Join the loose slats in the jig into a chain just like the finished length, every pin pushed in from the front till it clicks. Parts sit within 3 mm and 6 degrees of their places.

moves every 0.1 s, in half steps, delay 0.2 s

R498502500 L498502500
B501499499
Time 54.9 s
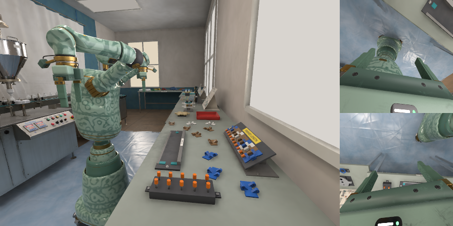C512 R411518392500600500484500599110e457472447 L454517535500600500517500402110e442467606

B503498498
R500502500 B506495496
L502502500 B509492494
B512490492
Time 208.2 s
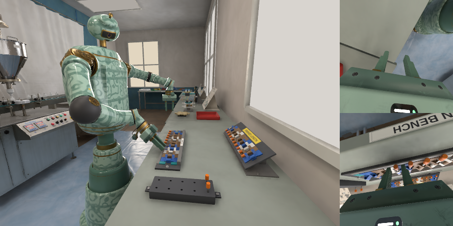C512 R491583436569571489515501599027e431521377 L499560567500600500400500492041e452492620

R495466495494496501500e506480489
R497436484486490502500
R511436458461472508500
R529452431436452516500
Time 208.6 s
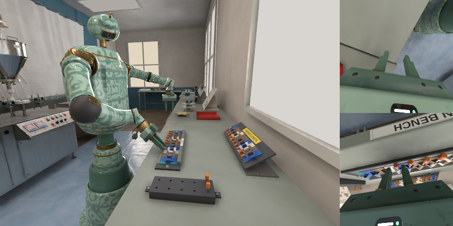C512 R491580435569571489513502599027e431520376 L499560567500600500400500492041e452492620

R543474414425442522500
R550490409421440525500e517432479
R552496407421440527500e518438487
R550496409424438530500
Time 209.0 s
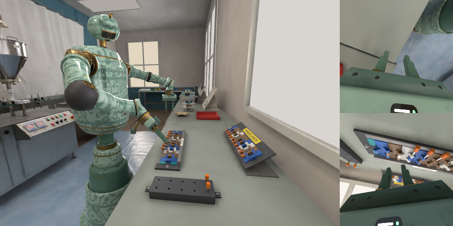C512 R496569423566573481482540590027e433507370 L499560567500600500400500492041e452492620

R548496409424438534500
R548496407427438538500
R550496409429440540500
R550496409430440542500
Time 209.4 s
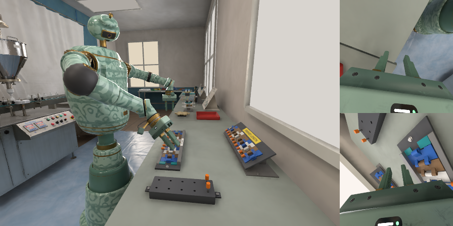C512 R506569404561573469439568541027e436496368 L499560567500600500400500492041e452492620

R549496411430438546500e530462513
R549496411433438547500
R549496411435440549500e527484518
R545504416441446548500e525500520
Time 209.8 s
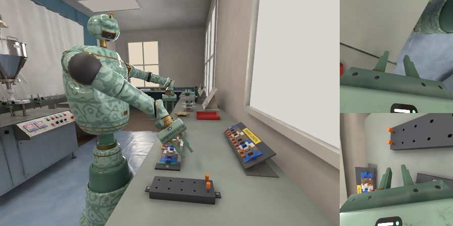C512 R517568384554573458416549476027e441488370 L499560567500600500400500492041e452492620

R534516436461464535500
R523526456480480517500
R513520478493492507500
hold
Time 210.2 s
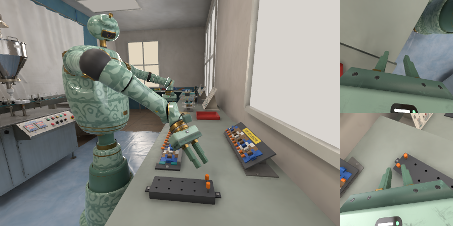C512 R526568367548571448424504435027e446486374 L499560567500600500400500492041e452492620

hold
hold
R498516500e498516500
R498528500e496528501
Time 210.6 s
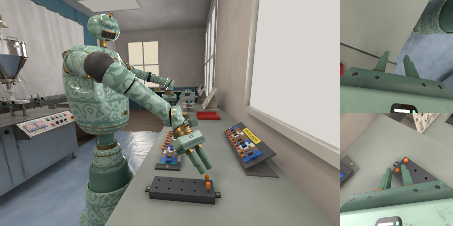C512 R528570364547571448426500433027e448488375 L499560567500600500400500492041e452492620

R498530498
R500524500
R500516502
R498512502500500498473
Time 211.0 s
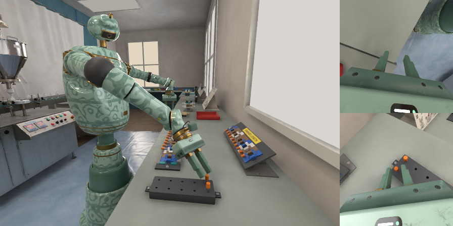C512 R528575364547571448426500433027e447492375 L499560567500600500400500492041e452493620

hold
R500504500500500500500
hold
R500498500
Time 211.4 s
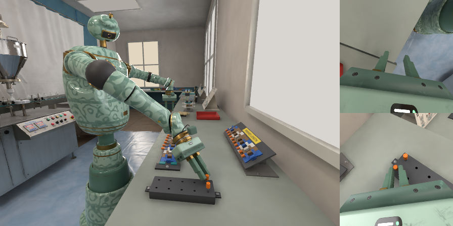C512 R528577364548571448426500433011e448493376 L499560567500600500400500492041e452492620

R498488500
R498472498
R500454498
R496442503502502498500
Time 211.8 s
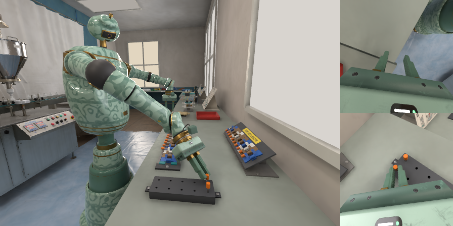C512 R528576364548571448426500433011e448493376 L499560567500600500400500492041e452492620

R483434523512512488500
R464438544525526476500
R449468563543542463500
R439500575558554454500
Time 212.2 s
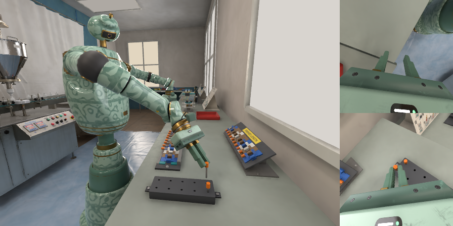C512 R527564366549571449424505435011e443487371 L499560567500600500400500492041e452492620

R436518579565560451500
R436522579569560453500e463524484
R436522581570560454500e468524487
R436522581572562458500
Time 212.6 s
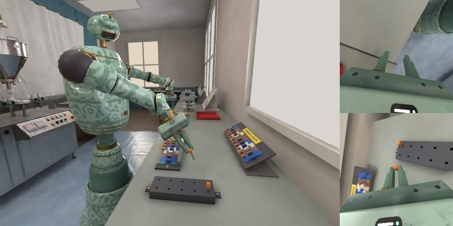C512 R515561381554572457416548474011e434489366 L499560567500600500400500492041e452492620

R436524581575562462500
R436522581575560464500
R436520579576562468500
R436520579578562469500
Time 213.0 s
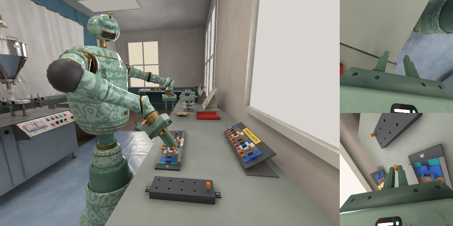C512 R502565398561573469438568540011e428495364 L499560567500600500400500492041e452492620

R438522581579560473500e481542507
R438526581579558475500e484546513
R447542575570552481500
R456560566559544487500
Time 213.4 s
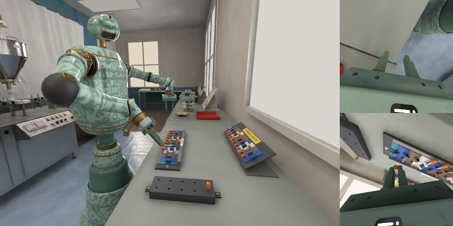C512 R489569414566572481482541589011e423504364 L499560567500600500400500492041e452492620

R478564540535526492500
R498554514514508498500
R504532501
hold
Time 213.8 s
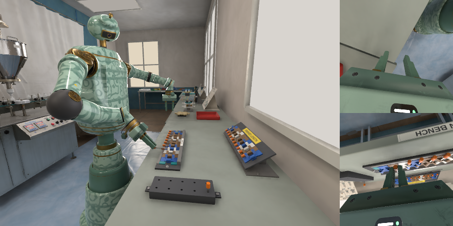C512 R480579427570571489514502599011e420516369 L499560567500600500400500492041e452492620

R500502500
hold
hold
R504502499
R510502498
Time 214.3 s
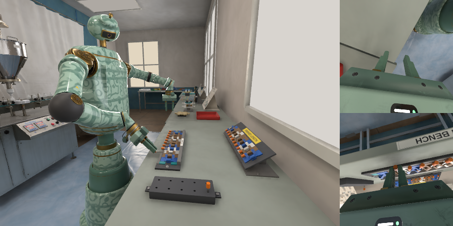C512 R481583428570571490514501599011e421518370 L499560567500600500400500492041e452492620

R514502498500500502500
R516502497
R516502497
R516500499e514494502
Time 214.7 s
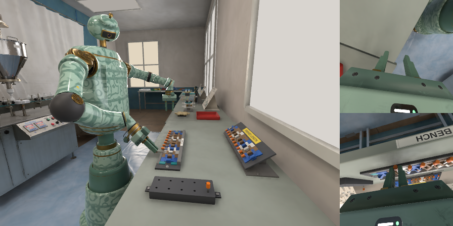C512 R483583427569571490514501599011e421517370 L499560567500600500400500492041e452492620

R518500499
R520502497
R520502497
R518502497
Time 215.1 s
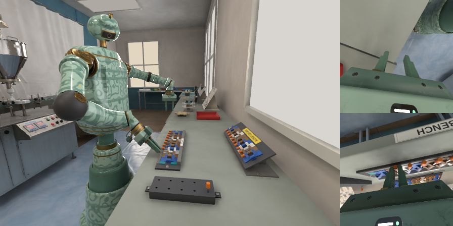C512 R486583427569572490514501599011e424517371 L499560567500600500400500492041e452492620

R518502497
hold
hold
R506502497
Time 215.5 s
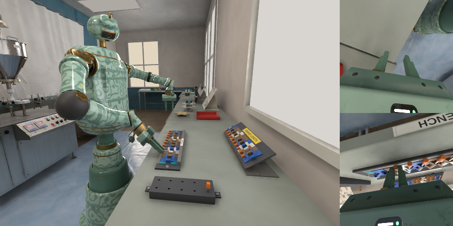C512 R489583427568572490514501599011e425516371 L498560567500600500400500492041e452492620

R506502497500500498517
hold
hold
hold
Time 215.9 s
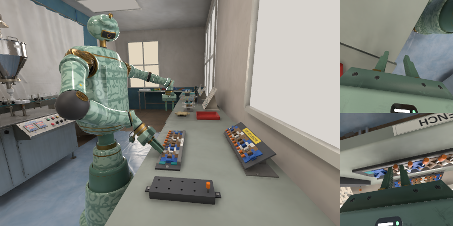C512 R490583426569572490514501599028e425516371 L498560567500600500400500492041e452492620

R498496500
R495466495496496501500
R497438482486490502500
R513436455461472508500
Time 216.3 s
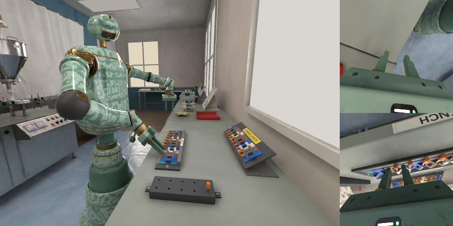C512 R490582426569572490513501599028e425516371 L499560567500600500400500492041e452492620

R531454430435452514500e512434476
R545474414422442520500
R548490407421440525500
R548496407422440529500
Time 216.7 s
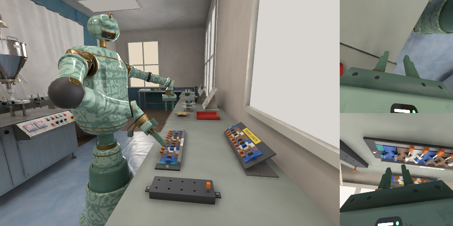C512 R494570416567572483488533593028e425506366 L499560567500600500400500492041e452492620

R548496407424438530500
R550496409426438532500e518460499
R550496409427440536500
R550496409427440540500
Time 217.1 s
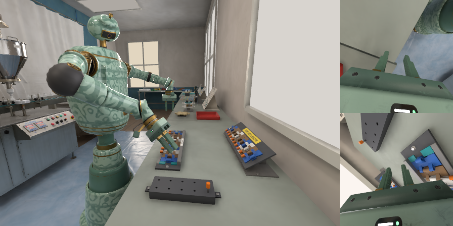C512 R504569396561573471443567548028e428497364 L499560567500600500400500492041e452492620

R548496409430438542500
R548496409430438546500
R548496409433440547500
R549498411435440549500
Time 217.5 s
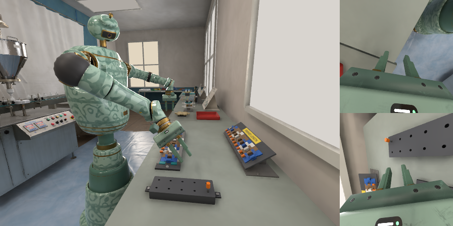C512 R514568377555573460417554484028e433490365 L499560567500600500400500492041e452492620

R545504416441444548500
R536516434459462535500e530508522
R523526456480482517500
R511522478493494507500
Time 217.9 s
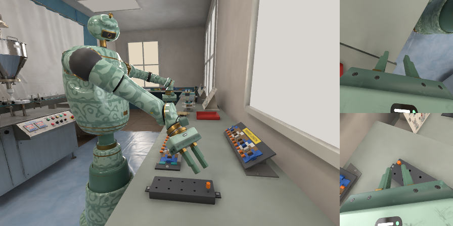C512 R525567358549571449423507437028e441486369 L499560567500600500400500492041e452492620

R503510493
hold
hold
R498514500
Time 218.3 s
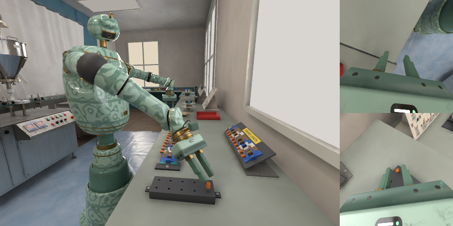C512 R527570354547571448426500433028e444489372 L499560567500600500400500492041e452492620

R496526501
R498530500
R498526500
R500516502
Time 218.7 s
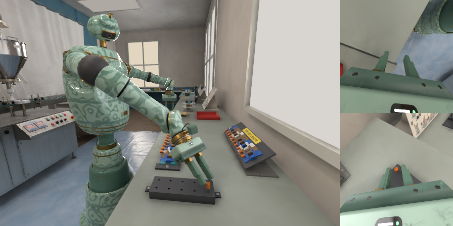C512 R526574354547571448426500433028e444490372 L499560567500600500400500492041e452492620

R498510500500500500473
R500506500
hold
hold
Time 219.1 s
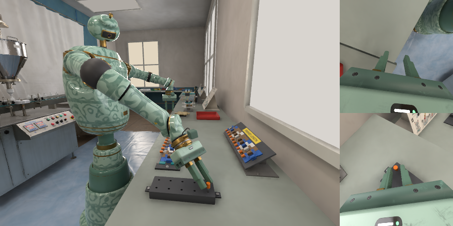C512 R526577354547571448426500433011e445493374 L499560567500600500400500492041e452492620

R498500500
R498490500
R500474500
R500454500
R496440503502502498500
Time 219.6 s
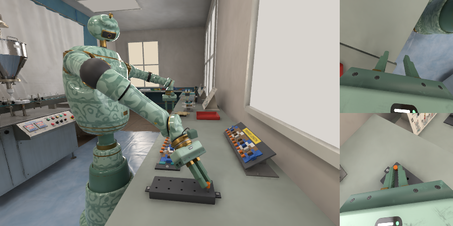C512 R526576354547571448426500433011e445492373 L499560567500600500400500492041e452492620

R481434521512512488500
R464438544526524476500
R449466563543540463500e448486468
R441498574558554454500e451504473
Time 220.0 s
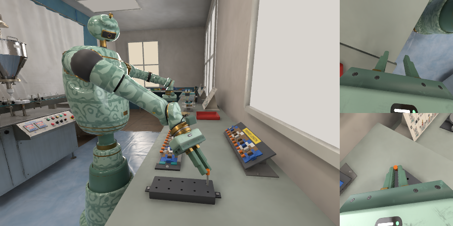C512 R525564356548571449424505435011e440486369 L499560567500600500400500492041e452492620

R438518579565560451500e454518479
R436522581569562453500
R436522581570562454500
R436524581572562458500
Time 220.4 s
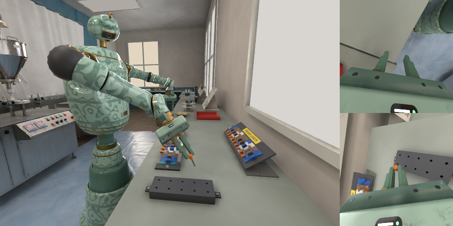C512 R514561371554572457416548474011e429486363 L499560567500600500400500492041e452492620

R436522583573560460500
R436522583575562464500
R436520581576562468500
R436522581578562469500e480526499
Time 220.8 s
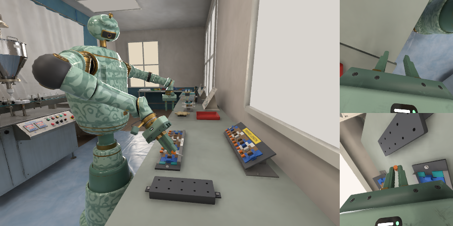C512 R501565388561573468438568539011e421492361 L499560567500600500400500492041e452492620

R436522581579560473500e482528501
R440526580579558475500e485534504
R447544575572552480500
R458560565559542487500
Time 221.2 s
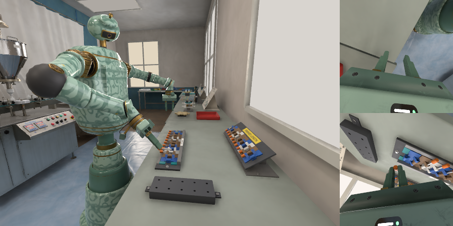C512 R487568405566572480482541589011e417498361 L499560567500600500400500492041e452492620

R478564540535526492500
R498552514
R505532503
hold
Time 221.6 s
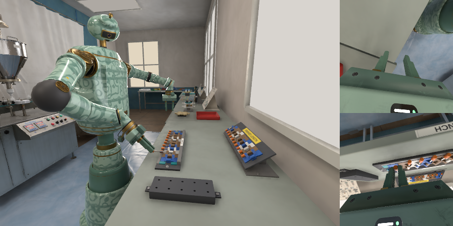C512 R479579418570571489514502599011e416509364 L499560567500600500400500492041e452492620

hold
hold
R500502498
hold
R502502500
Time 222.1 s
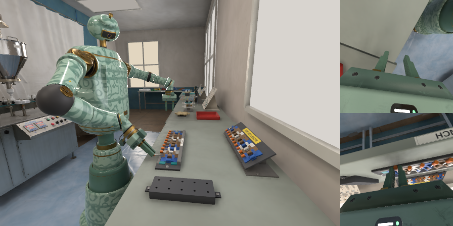C512 R480583418570571489514501599011e417511365 L499560567500600500400500492041e452492620

R506502499502498500500
R512502498
R514502496
R516502497
R516502499
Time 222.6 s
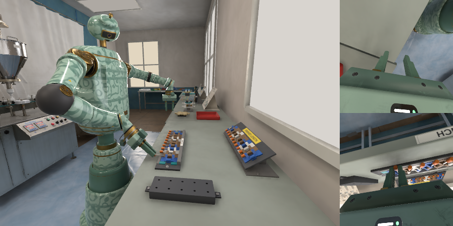C512 R481583418570571490514500599011e417511365 L499560567500600500400500492041e452492620

R518502499
R518502499
R520502497
R520500497e515496504
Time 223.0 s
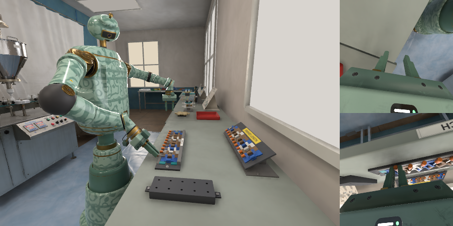C512 R484583418570571490514500599011e418511366 L499560567500600500400500492041e452492620

R522500497e514496502
Re511498502
hold
hold
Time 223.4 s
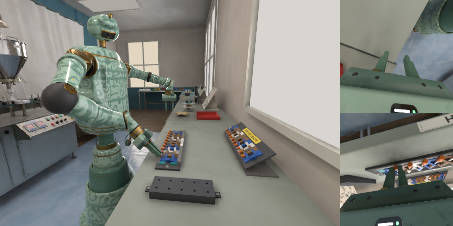C512 R487583417569571490514500599011e421510366 L498560567500600500400500492041e452492620

hold
R508502499499500496516
hold
hold
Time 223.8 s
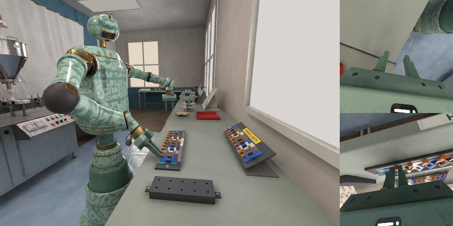C512 R488583417569572490514500599011e421510366 L498560567500600500400500492041e452492620

R498502500500500500500
R498484502496496503500 L499506484
R501454508491490509500 L505512455500502500500
R508446527477472522500 L510522421500506500500
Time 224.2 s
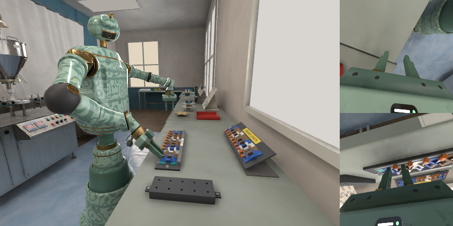C512 R489583417570571490514500599027e421510366 L499560567500600500400500492041e452492620

R517466554462448539500 L515528392500510500500
R522488575455430550500e606470542 L515532378500512500500
R523498583458420553500e617464558 L516532374498514500500
R524500585464414552540e612460567 L516532374498514498540
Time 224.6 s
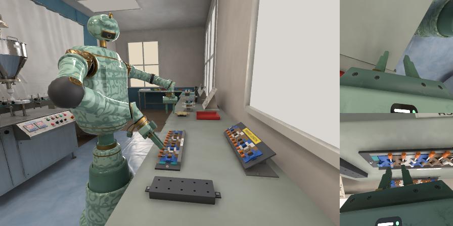C512 R490574423560579492492516598027e428505367 L500564552500600500400500496041e462498612

R521502584470412551540 L514532372498512498540
R519504582480410550540 L514532374500512498521
R519510580487410549527 L515534376500512498500
R515522567494422541500 L512536397498510500500
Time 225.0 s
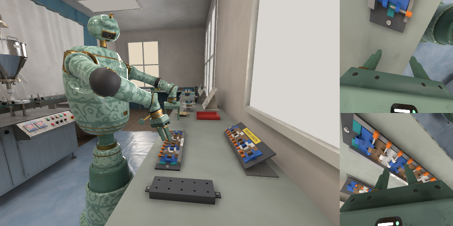C512 R496574440530595495431525568056e451498381 L504571526500600500400500505081e476506591

R509534541498444529500 L507536428498506500500
R501532518501468516500 L504528461
R499518506501486506500 L502516486500502498500
L500506498
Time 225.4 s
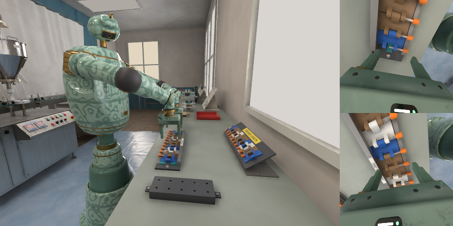C512 R499578453502600499402502520083e463498396 L506578504499600500401499512083e482512571

hold
hold
hold
R498510498 L502508502
